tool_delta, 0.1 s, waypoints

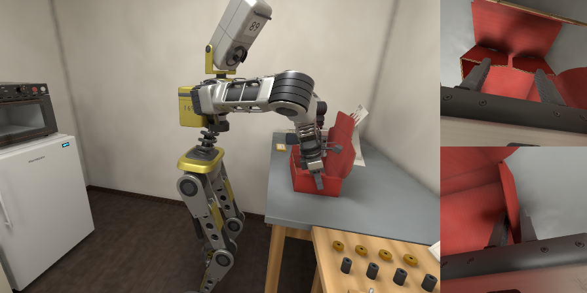R 374 377 690, 36 93 -3, -23 6 -97, 19. L 427 339 911, 1 100 -1, 97 -1 -26, 75. Base. Camera 418, 1 32 95, 100 -2 0

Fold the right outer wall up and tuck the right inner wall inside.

R498508510492522500489 L503497510501501499501 B500500500
